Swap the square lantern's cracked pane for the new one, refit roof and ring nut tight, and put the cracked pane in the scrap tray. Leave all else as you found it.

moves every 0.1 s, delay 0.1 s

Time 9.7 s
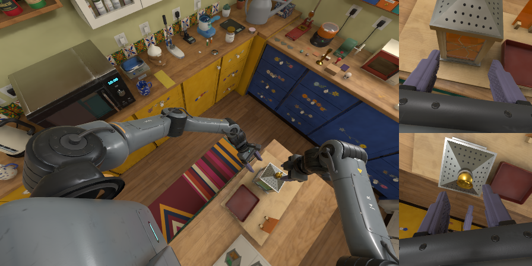C565 R598675283500600500469500405050e580586216 L580706298560560448435500424074e475623320

R500500500500508500500
R500500500500502500500
hold
hold
R501505500500500500492 L503503498
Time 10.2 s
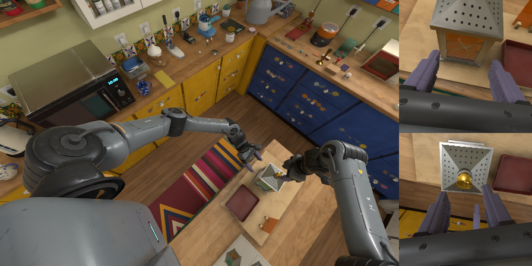C565 R598675283500600500458500409050e580587215 L580706299560560448435500424074e475623320

R501511500 L506507495
R501518500 L510510492e517497490
R502524500 L513512491
R502526500 L514512491
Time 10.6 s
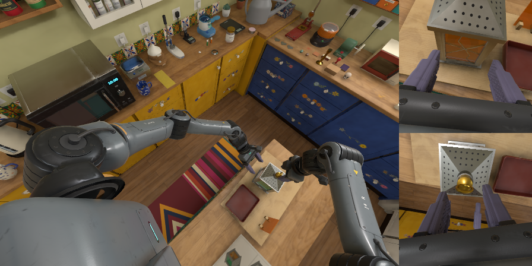C565 R599680283500600500458500409050e578589217 L582709296560560448435500424074e479623318

R501522500 L512512490
R501516500 L508508494e515498487
R501509501500500500500 L505504497e507498494
R500504501
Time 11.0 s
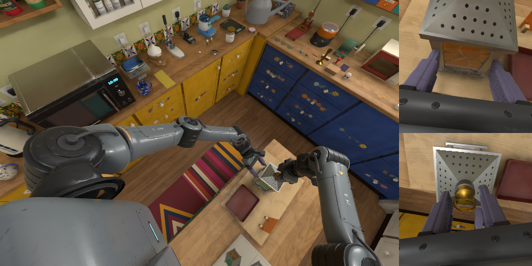C565 R599689283500600500458500409042e574594220 L587713293560560448435500424074e489622310

hold
hold
R500500500500500500460
R500500500500500500460
R500500500500500500460
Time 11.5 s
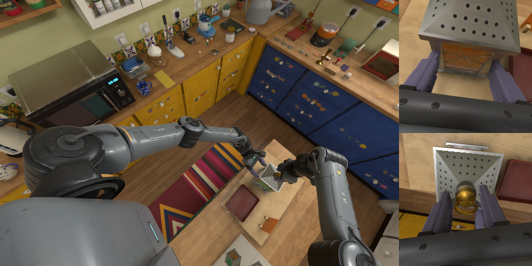C565 R599690283500600500458500409042e573594221 L588714293560560448435500424074e489622309

hold
R500500500500500500468
hold
R500500500500495500500
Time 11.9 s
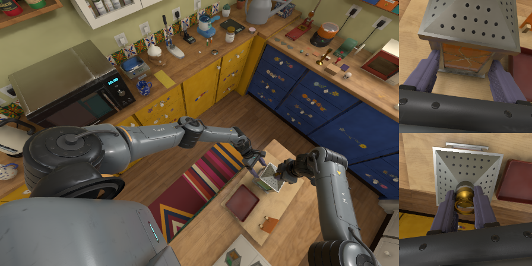C565 R599690283500600500458500409027e573594221 L588714293560560448435500424074e489622309

R500500500500487500500
R500500500500479500500
R500500500500473500500
R500500500500476500500
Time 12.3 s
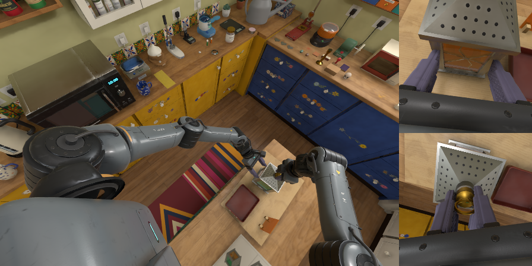C565 R599690283500600500475500403027e573593221 L588714293560560448435500424074e489622309

R500500500500488500500
hold
hold
R500500500500479500500
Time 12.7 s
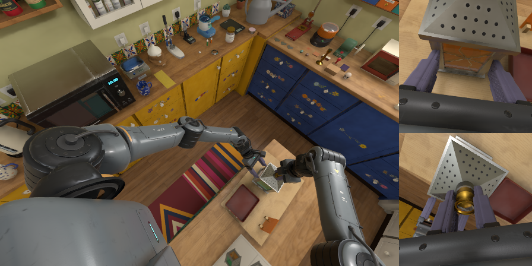C565 R599690283500600500497500400027e573593221 L588714293560560448435500424074e489622309

R500500500500458500500
R500500500500451500500
R500500500500450500500
R500500500500450500500
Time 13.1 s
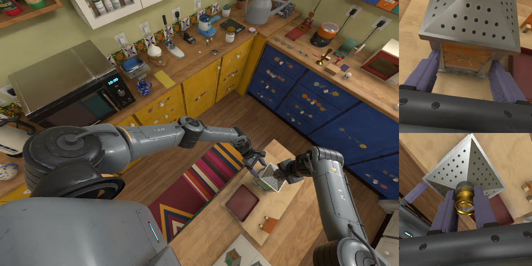C565 R599690283500600500546500411027e574591222 L588714293560560448435500424074e489622309

R500500501500450500500
R500500501501450500500e503487502
R500500500501450500500
R500500500500450500500 L500500500
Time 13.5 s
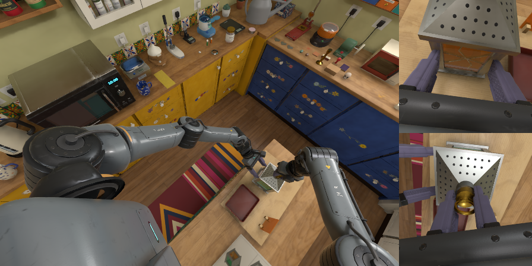C565 R599690283500600500595500468027e574586223 L588714293560560448435500424074e490622309

R500500500500451500500
R500500500500450500500e500494501
R500500500500450500500e500498500
R500499500500450500500e500498500
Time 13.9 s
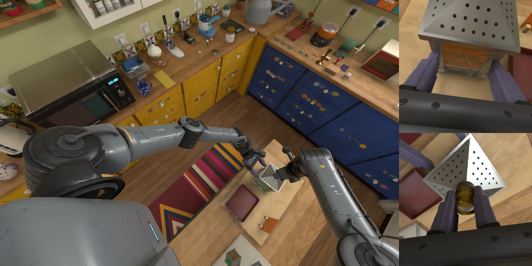C565 R599691283500600500590500543027e575582224 L588714293560560448435500424074e490622309

R500499500500450500500
R500499501500450500500
R500499500500453500512
R500499500500469500500
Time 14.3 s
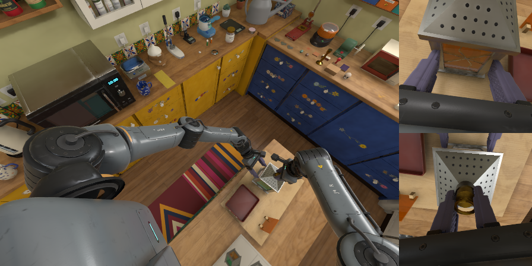C565 R599690283500600500535500594027e574579225 L588714293560560448435500424074e490622309

R500500500500490500500
R500500500500518500500
R500500500500542500500
R500500500500551500500
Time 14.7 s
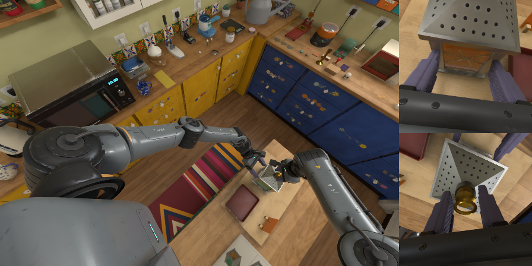C565 R599690283500600500520500598039e574578225 L588714293560560448435500424074e490622309

R500500500500553500500
R500500500500553500500
R500500500500553500500
R500500499500553500500
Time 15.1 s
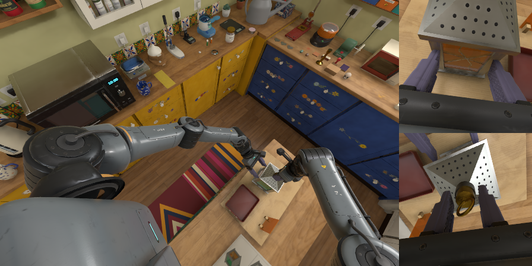C565 R599690283500600500584500554039e575583223 L588714293560560448435500424074e490622309

R501500500500553500500
R500500500499553500500
R499500500499553500500
R500500500500552500500
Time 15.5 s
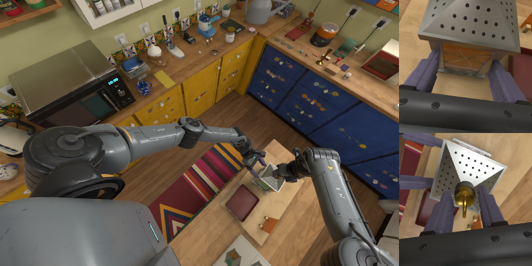C565 R599690283500600500597500475039e574588222 L588714293560560448435500424074e490622309

R501501500500552500500
R500500500500553500500
R499500500500553500500
R500500500499553500500
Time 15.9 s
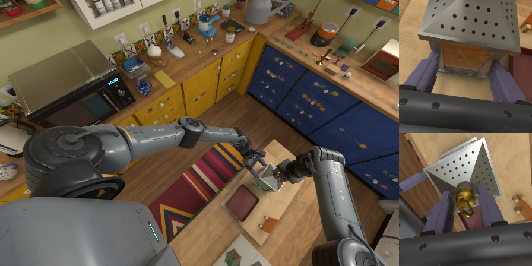C565 R599690283499600500549500413039e574592221 L588714293560560448435500424074e490622309

R500501500499553500500
R499500501500552500500
R500500499500553500500
R501500500500553500500
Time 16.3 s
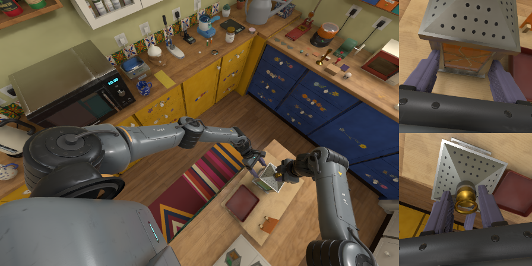C565 R599690283500600500470500405039e572595221 L588714293560560448435500424074e490622309

R500500500500553500500
R499500500500553500500
R500500500500553500500
R500500500499553500500
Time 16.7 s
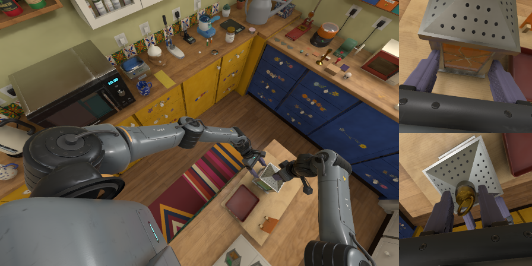C565 R599690283500600500410500457039e572598219 L588714293560560448435500424074e490622309

R500500500500552500500
R500500500500552500500
R501500499500553500500
R499500501500553500500
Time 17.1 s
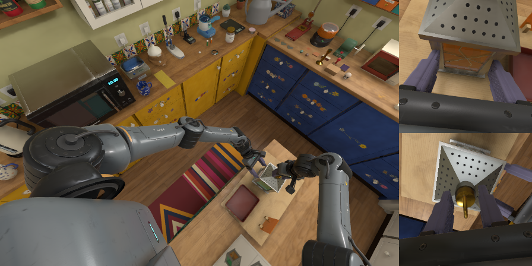C565 R599690283500600500406500535039e571601219 L588714292560560448435500424074e490622309

R499501500500550500461
R500500501500533500500
R501500500500515500500
hold
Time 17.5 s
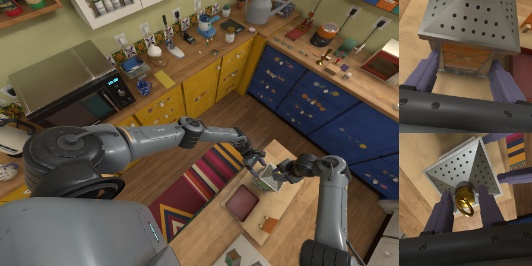C565 R599690283500600500450500587039e570603218 L588714293560560448435500424074e490622309

R500500500500501500500
hold
hold
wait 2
R499500500500477500500
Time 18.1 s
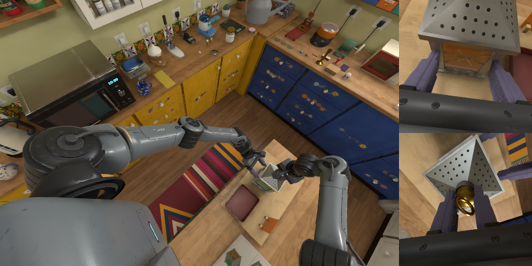C565 R599690283500600500454500589027e570603218 L588714293560560448435500424074e490622309

R499500500500454500500
R500500500500447500500
R500500500500447500500
R500500500500448500500
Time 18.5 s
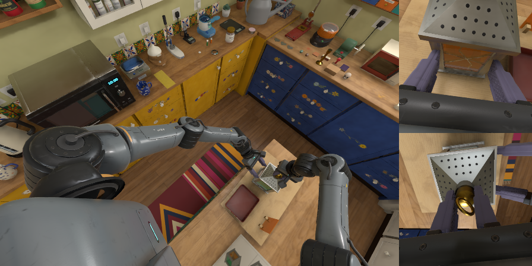C565 R599690283500600500414500552027e571601218 L588714293560560448435500424074e489622309

R500500500500448500500
R500500500500447500500
R500500500500447500500
R500500500500447500500
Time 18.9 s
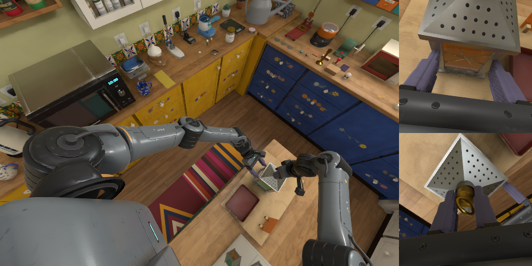C565 R599690283500600500403500474027e572599219 L588714293560560448435500424074e490622309

R500500500500447500500
R500500500500447500500
R500500500500447500500
R501500500500447499500
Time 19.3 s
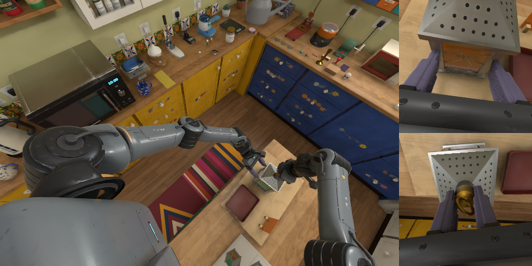C565 R599690283499600500453500412027e572597220 L588714293560560448435500424074e490622309

R501500500500447499500
R501500500500447500500
R501500500500447500500
R500500501501447500500
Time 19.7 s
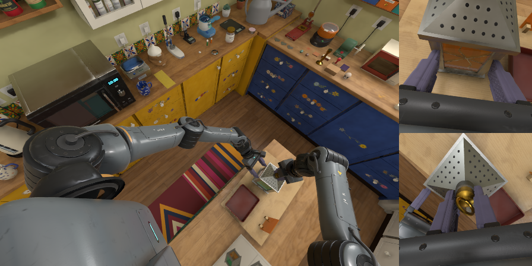C565 R599690283500600500532500405027e573594221 L588714293560560448435500424074e490622309

R500500501501447500500e505489500
R500500501501447500500
R500500501500447500500
R500500501500447500500
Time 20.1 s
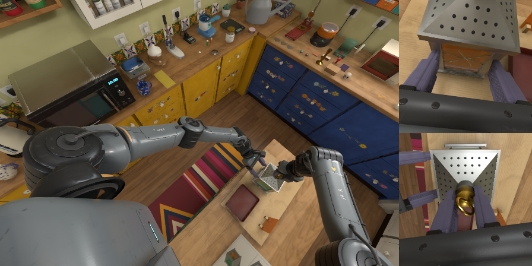C565 R599690283500600500591500458027e574590221 L588714293560560448435500424074e489622309

R500499501501447500500
R500499501501447500500
R500499501500448500500
R500499501500447500500
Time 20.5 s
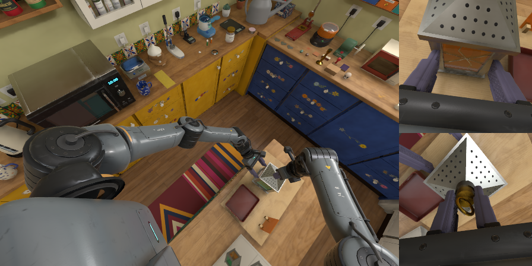C565 R599690283500600500593500537027e575585222 L588714293560560448435500424074e489622309

R500499501500447500500
R500499500500447500500
R500499500500450500512
R500499500500467500500
